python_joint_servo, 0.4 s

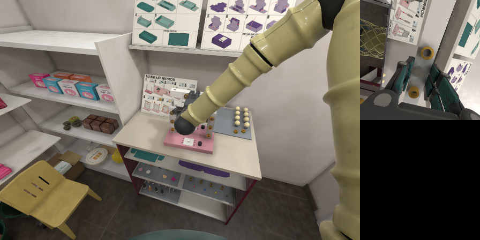R joints 133 8 37 124 30 88 56, 779 -36 309, 98 -19 -4, 3 -3 100, 36. Torso joints 677. Base. Camera 136 5 677, 78 4 -63, 5 -100 0
arm.servo_j([2.329, 0.141, 0.639, 2.162, 0.515, 1.543, 0.979])
arm.gripper.move(0.036)
torso.move(0.677)
base.move(0.000, 0.000, 0.000)

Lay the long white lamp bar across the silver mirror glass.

arm.servo_j([2.315, 0.103, 0.638, 2.162, 0.514, 1.593, 0.981])
arm.gripper.move(0.000)
